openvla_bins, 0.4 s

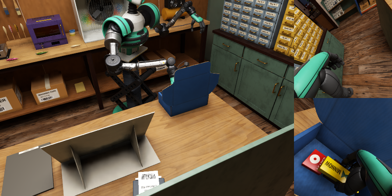R 200 3 1246, 4 83 56, 40 50 -77, 39, tips 15 15 124, 21 69 126, 4 70 125, -13 69 122, -27 89 109. L 416 -561 1742, 7 81 58, -76 -34 55, 68, tips 15 -5 124, 21 -88 126, 4 -88 125, -13 -89 122, -26 -87 110. Base. Camera 1584, -6 -81 -58

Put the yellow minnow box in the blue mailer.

128 128 128 128 128 128 157 128 124 128 128 142 127 128 136 128 128 138 128 128 132 127 128 128 128 128 128 128 181 128 128 128 128 128 128 128 128 128 128 128 128 128 128 128 128 128 128
